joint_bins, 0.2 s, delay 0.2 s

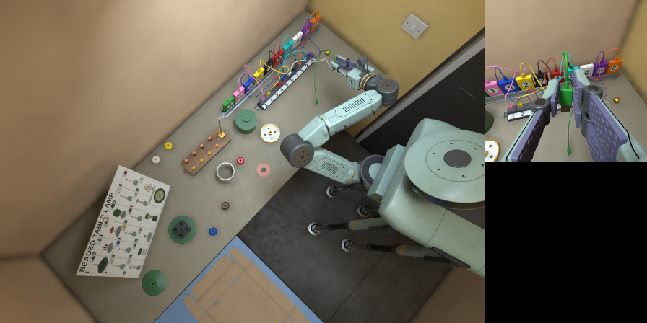R joints -23 116 50 134 -74 -99 95, 546 -308 358, 79 -39 -47, -46 -89 -3, 16. Torso joints 611. Base. Camera 563 445 1440, 10 -21 -97, -87 -49 1

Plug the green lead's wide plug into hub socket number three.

124 122 159 140 165 133 111 0 128 128 128 128
